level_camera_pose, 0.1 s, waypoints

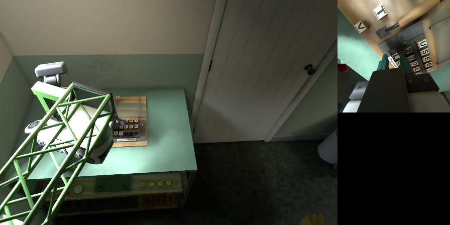R -261 1182 768, 0 100 0, 24 0 97, 33. Base. Camera 1266, 4 79 61, 100 -6 0
R435795442500600500524500597033 B500500500

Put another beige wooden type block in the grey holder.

R430793443500600500573500569033
